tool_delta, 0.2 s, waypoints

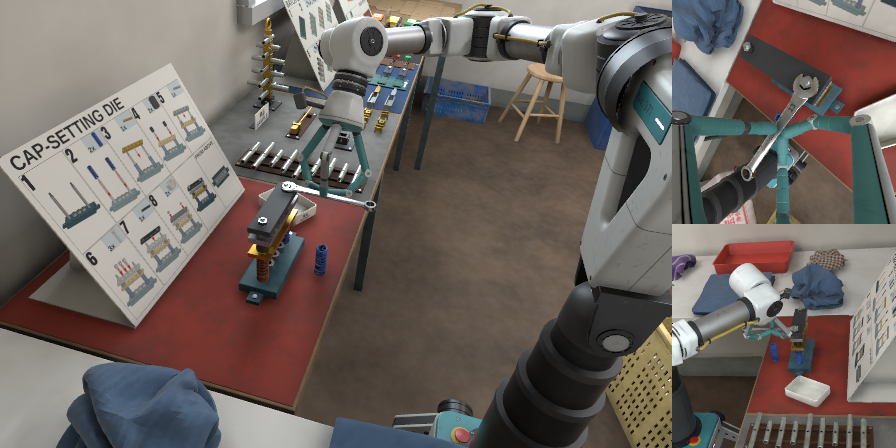R 20 480 684, -15 85 -50, 19 52 83, 4, tips 0 -17 168, 4 1 166, -4 0 166. Base. Camera 597, 6 60 80, 100 -9 0

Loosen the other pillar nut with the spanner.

R501511492501489481504t500517489i484492488m518492488 B500500500
